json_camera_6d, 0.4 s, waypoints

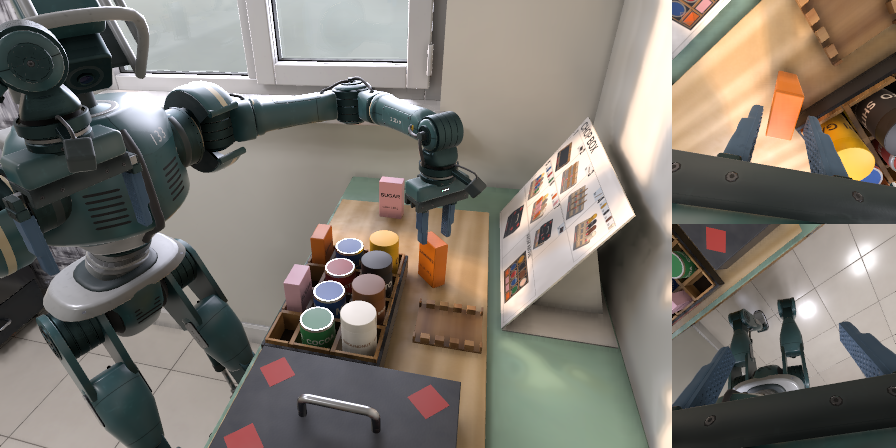R -283 16 559, 5 85 53, -60 45 -66, 110. L 192 18 913, 6 85 53, -91 27 -32, 44. Base. Camera 638, -5 -85 -53
{"right": {"position": [-0.283, 0.016, 0.559], "rotation": [0.799, 0.283, -0.530, -0.599, 0.453, -0.660], "gripper": 0.110}, "left": {"position": [0.192, 0.018, 0.913], "rotation": [0.415, 0.460, -0.785, -0.908, 0.265, -0.325], "gripper": 0.044}, "base": [0.000, 0.000, 0.000]}

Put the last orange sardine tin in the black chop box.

{"right": {"position": [-0.283, 0.016, 0.559], "rotation": [0.799, 0.283, -0.530, -0.599, 0.453, -0.660], "gripper": 0.110}, "left": {"position": [0.193, 0.041, 0.928], "rotation": [0.415, 0.460, -0.785, -0.908, 0.265, -0.325], "gripper": 0.019}, "base": [0.000, 0.000, 0.000]}
